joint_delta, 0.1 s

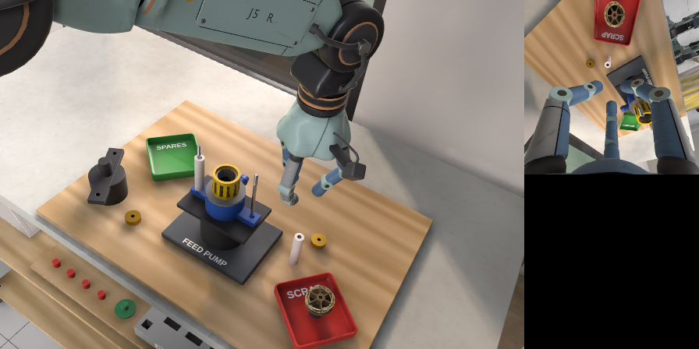R joints 33 23 80 7 67 -146, 453 -287 194, 1 1 -100, -36 93 0, 31, tips 0 -23 146, 21 12 146, -21 12 146. Torso joints 166. Camera -19 -392 689, 67 24 -71, 41 -91 9

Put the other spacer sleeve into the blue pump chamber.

R503533523499440551501t500500500i500500500m500501500
